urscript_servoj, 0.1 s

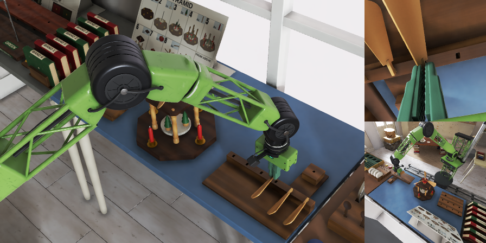R joints 10 53 77 2 48 -31, 1015 -162 821, 4 2 -100, -34 94 0, 4. Torso joints 557. Base. Camera 418 -927 1950, 28 67 -68, 90 -44 -6
servoj([0.1735, 0.9174, 1.3455, 0.0332, 0.8405, -0.5463])
rq_move(245)
set_torso([0.557])
set_base([0.000, 0.000, 0.0000])

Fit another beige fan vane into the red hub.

servoj([0.1533, 0.8632, 1.3569, 0.0226, 0.8905, -0.4955])
rq_move(255)
set_base([0.000, 0.000, 0.0002])
